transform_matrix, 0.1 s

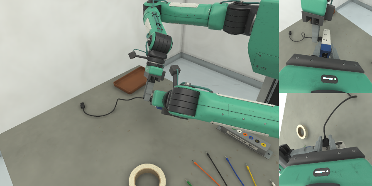R 567 -347 123, 53 12 -84, -54 -72 -44, 22. L 563 -278 143, -41 -69 -60, -68 67 -30, 30. Camera 986 63 599, -54 -58 -61, -70 71 -6
right matrix: 0.654 -0.540 0.530 0.567 -0.687 -0.718 0.116 -0.347 0.318 -0.440 -0.840 0.123; gripper: 0.022
left matrix: -0.609 -0.680 -0.409 0.563 -0.288 0.669 -0.685 -0.278 0.739 -0.299 -0.603 0.143; gripper: 0.030

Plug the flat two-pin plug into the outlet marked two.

right matrix: 0.684 -0.513 0.519 0.571 -0.656 -0.744 0.127 -0.347 0.321 -0.427 -0.845 0.125; gripper: 0.000
left matrix: -0.608 -0.707 -0.361 0.570 -0.289 0.621 -0.729 -0.282 0.739 -0.339 -0.582 0.147; gripper: 0.000
